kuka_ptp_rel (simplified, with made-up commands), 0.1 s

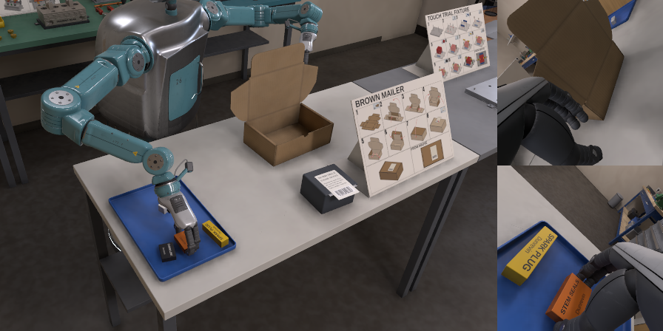R joints 24 89 -27 101 55 -51 58, 489 -559 19, 0 0 -100, 85 -52 0, 57, tips 15 10 125, 21 81 126, 4 81 125. L joints 59 70 -31 104 112 -75 -44, 480 299 149, 6 -16 -99, -33 93 -17, 36, tips 15 -21 125, 21 -72 126, 4 -72 125. Torso joints 219. Base. Camera 946 -1275 905, -31 74 -60, 90 42 6

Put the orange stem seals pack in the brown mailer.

R: GRIP(40.7)
R: SET_thumb({thumb_x 1.0, thumb_y 11.4, thumb_z -1.9})
R: SET_index({index_x 0.0, index_y -6.9, index_z -0.5})
R: SET_middle({middle_x 0.0, middle_y -3.7, middle_z -0.6})
L: GRIP(36.1)
